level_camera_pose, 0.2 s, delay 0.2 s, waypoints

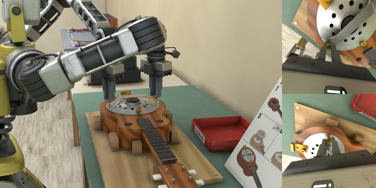R 53 374 1152, 0 100 0, 69 0 -72, 17. L -110 374 1111, 0 100 0, 70 0 -72, 17. Base. Camera 485, 0 31 95, 100 0 0
R513593538500600500569500428017 L473594528500600500570500428017 B500500500

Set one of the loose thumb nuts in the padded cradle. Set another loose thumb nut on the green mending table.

R513593538500600500569500428000 L473593528500600500569500428000
